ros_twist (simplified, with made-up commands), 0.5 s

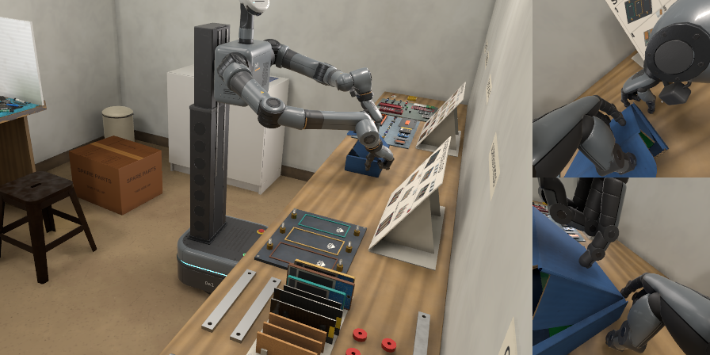R 698 -161 867, -18 29 -94, 85 53 0, 33, tips 17 13 124, 27 81 125, 6 44 75, -13 40 66. L 623 -104 977, -26 1 -96, -96 4 26, 31, tips 17 -14 123, 26 -78 125, 6 -44 75, -13 -40 67. Base. Camera 802 -1877 1574, -28 86 -43, 94 34 7

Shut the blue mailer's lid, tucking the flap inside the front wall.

right_twist: {linear: {x: -0.003, y: 0.002, z: 0.001}, angular: {x: 0.00, y: 0.00, z: 0.01}}
right_gripper: {position: 0.033}
right_thumb: {thumb_x: 0.000, thumb_y: 0.000, thumb_z: 0.000}
right_index: {index_x: 0.000, index_y: 0.000, index_z: 0.000}
right_middle: {middle_x: 0.000, middle_y: 0.000, middle_z: 0.000}
right_ring: {ring_x: 0.000, ring_y: 0.000, ring_z: 0.000}
left_twist: {linear: {x: -0.016, y: 0.002, z: -0.033}, angular: {x: -0.03, y: -0.67, z: 0.00}}
left_gripper: {position: 0.030}
left_thumb: {thumb_x: 0.000, thumb_y: 0.000, thumb_z: 0.000}
left_index: {index_x: 0.000, index_y: 0.000, index_z: 0.000}
left_middle: {middle_x: 0.000, middle_y: 0.000, middle_z: 0.000}
left_ring: {ring_x: 0.000, ring_y: 0.000, ring_z: 0.000}
cmd_vel: {linear: {x: 0.000, y: 0.000}, angular: {z: 0.000}}
